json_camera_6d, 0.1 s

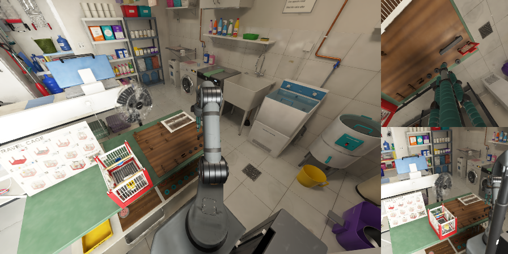R 72 13 939, -1 76 66, 73 -44 52, 30. Base. Camera 798, 0 -75 -66
{"arm": {"position": [0.072, 0.013, 0.939], "rotation": [-0.684, -0.481, 0.549, 0.730, -0.445, 0.519], "gripper": 0.030}, "base": [0.000, 0.000, 0.000]}

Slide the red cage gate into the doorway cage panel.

{"arm": {"position": [0.117, 0.002, 0.964], "rotation": [-0.652, -0.501, 0.570, 0.759, -0.433, 0.486], "gripper": 0.030}, "base": [0.000, 0.000, 0.000]}
